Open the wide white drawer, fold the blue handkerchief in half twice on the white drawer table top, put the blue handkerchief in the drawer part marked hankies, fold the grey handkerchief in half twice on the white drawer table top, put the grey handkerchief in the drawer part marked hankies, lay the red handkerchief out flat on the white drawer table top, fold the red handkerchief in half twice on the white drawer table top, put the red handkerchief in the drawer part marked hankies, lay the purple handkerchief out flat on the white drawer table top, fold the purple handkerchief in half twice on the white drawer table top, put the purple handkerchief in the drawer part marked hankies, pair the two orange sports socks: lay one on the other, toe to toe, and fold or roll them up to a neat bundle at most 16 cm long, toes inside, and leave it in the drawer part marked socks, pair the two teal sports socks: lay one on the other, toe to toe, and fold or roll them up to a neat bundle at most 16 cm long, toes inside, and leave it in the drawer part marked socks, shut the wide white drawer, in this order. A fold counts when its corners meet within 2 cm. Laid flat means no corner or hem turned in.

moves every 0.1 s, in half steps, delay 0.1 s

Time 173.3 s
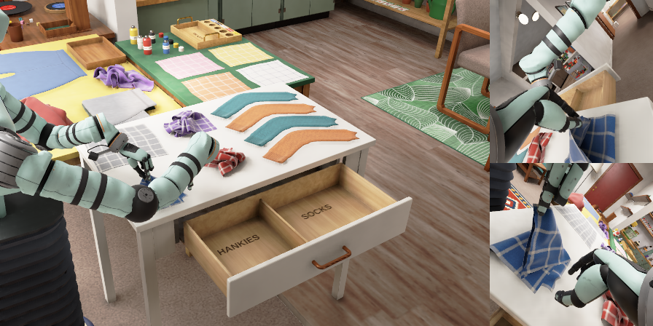C533 R458740585500600500446500584022t513515604i513564605m506537563e436697501 L431728575529596493409530528000t512468606i514456606m506462553e338724621

L489484517504514515500
L489488513504510513500
L491492509504506511500
L494496504
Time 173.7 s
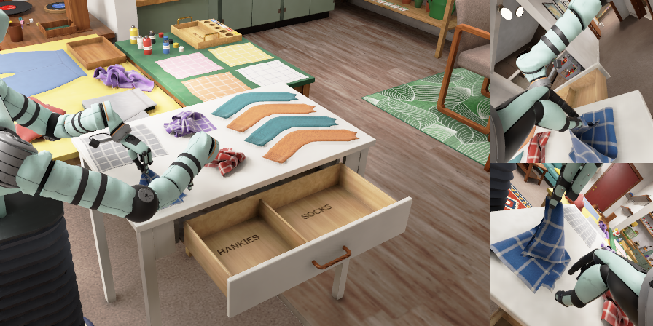C533 R458740585500600500446500584022t513515604i513564605m506537563e436697501 L429725579518598493409519536000t512468606i514456606m506462553e343717628

L496498500499502502500
hold
hold
hold
R489500495505500503500t500504500i500497500 L496500500
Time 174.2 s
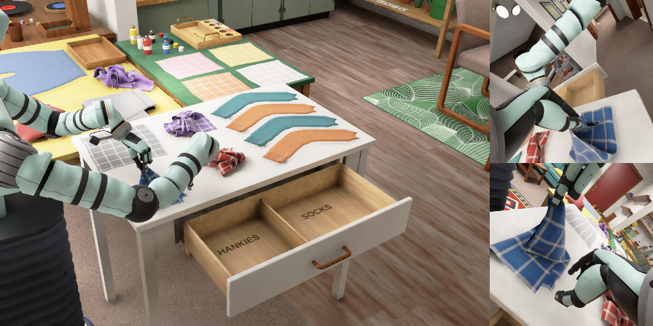C533 R458740585500600500446500584022t513515604i513564605m506537563e436697501 L428725580516598493409518537000t512468606i514456606m506462553e343716629

R481500493512500508500t500505500i500496500 L493498501
R476500490519502512500i500496500 L492496503
R472500488524502514500t500504500i500496500 L490494506
R475500488525500517500t500503500i500496500 L487494507
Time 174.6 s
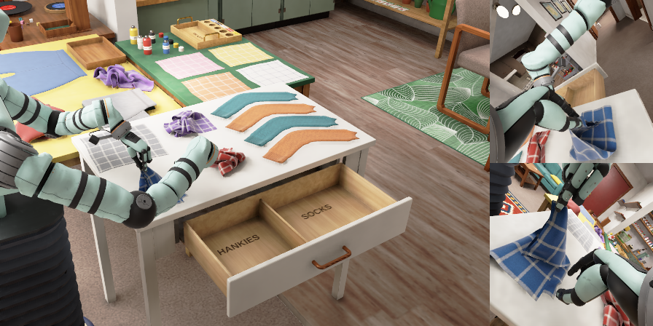C533 R454740584494599511446487584016t513520604i513560605m506537563e433702495 L428724580516598493409518537000t512468606i514456606m506462553e343716630

R479500489525500517500t500503500i500496500 L487496507502500501500
R480502490525500517500t500501500i500499500 L488498510
R484504492525500517500t500506499i500494499m500500498 L487498512
R488504492526500515500t499500500i500499500m499500500 L487498512
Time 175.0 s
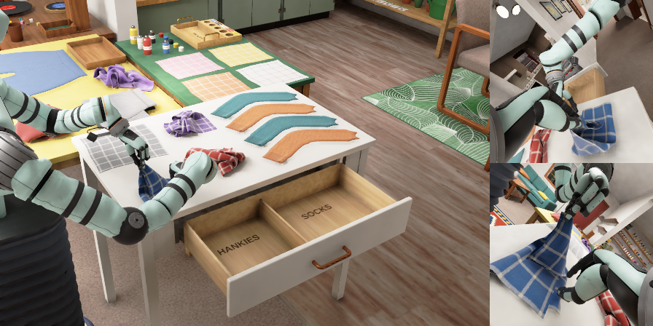C533 R450740583483595527449468580012t513522604i513556605m506537563e430707491 L426723582516599494409517537000t512468606i514456606m506462553e342715632

R492504494526500515500t500505499i500494499m500500499 L487498513
R496512496527500518500t500499501i500501501m500500501 L485500513
R496522496525500517500t500503499i500497499m500499500 L485502513
R496522496519500512500t500498501i500502501m500500501 L487502512
